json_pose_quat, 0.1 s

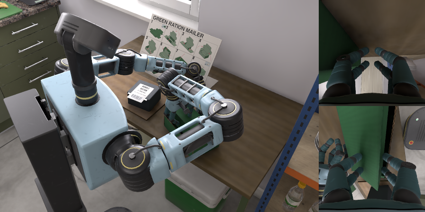R 429 31 967, 30 -2 -95, -95 6 -30, 42, tips 19 -29 131, 19 30 131, -19 30 131, -19 -29 131. L 578 -1 909, -5 -76 -64, 100 -6 0, 11, tips 19 14 131, 19 -13 131, -19 -14 131, -19 13 131. Base. Camera -134 -633 1815, 42 61 -68, 83 -56 1
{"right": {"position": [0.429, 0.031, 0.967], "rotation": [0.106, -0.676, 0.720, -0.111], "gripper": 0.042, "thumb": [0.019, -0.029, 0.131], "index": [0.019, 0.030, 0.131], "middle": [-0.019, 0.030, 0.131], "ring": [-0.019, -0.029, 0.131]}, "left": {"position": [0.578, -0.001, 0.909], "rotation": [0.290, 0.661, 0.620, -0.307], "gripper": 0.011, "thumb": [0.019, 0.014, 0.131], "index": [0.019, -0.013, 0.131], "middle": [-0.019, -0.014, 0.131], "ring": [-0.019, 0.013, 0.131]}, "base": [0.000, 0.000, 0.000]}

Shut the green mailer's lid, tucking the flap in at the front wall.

{"right": {"position": [0.431, 0.031, 0.965], "rotation": [0.108, -0.676, 0.720, -0.114], "gripper": 0.038, "thumb": [0.019, -0.030, 0.131], "index": [0.019, 0.026, 0.131], "middle": [-0.019, 0.026, 0.131], "ring": [-0.019, -0.030, 0.131]}, "left": {"position": [0.578, 0.000, 0.909], "rotation": [0.290, 0.660, 0.621, -0.307], "gripper": 0.014, "thumb": [0.019, 0.013, 0.131], "index": [0.019, -0.016, 0.131], "ring": [-0.019, 0.014, 0.131]}}
